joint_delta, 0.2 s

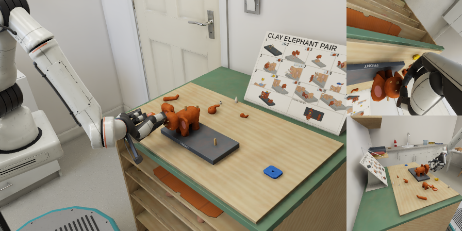R joints 60 28 121 46 85 59, 522 -268 122, 99 16 0, -11 70 -71, 0, tips 24 52 155, 27 78 157, 9 64 89, -15 61 80, -31 59 72. Torso joints 486. Base. Camera 111 -1172 730, 38 77 -52, 86 -50 -11

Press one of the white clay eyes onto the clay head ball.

R497500499502499502501t503510495i501491496m500500500r500500499l501500500 B500500500
